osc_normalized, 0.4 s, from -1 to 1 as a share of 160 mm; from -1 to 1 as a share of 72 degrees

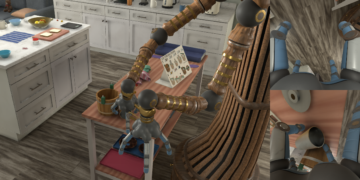R 638 21 701, 4 -44 -90, 99 10 0, 98, tips 0 -59 179, 145 0 159, 0 59 179, -146 0 157. L 542 514 820, 0 0 -100, 0 -100 0, 195, tips 0 110 179, 110 0 179, 0 -110 179, -110 0 179. Base. Camera 615 1502 1714, -2 -87 -50, -100 1 2

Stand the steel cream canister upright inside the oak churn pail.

[0.002, -0.011, -0.026, 0.000, 0.000, 0.000, 0.01, 0.000, 0.017, -0.001, 0.000, 0.000, 0.000, 0.000, -0.020, 0.000, 0.000, 0.000, 0.000, 0.000, 0.000, 0.000, 0.000, 0.000, 0.000, -1.00, 0.000, 0.000, 0.000, 0.000, 0.000, 0.000, 0.000, 0.000, 0.000, 0.000, 0.000, 0.000, 0.000, 0.000, 0.000]
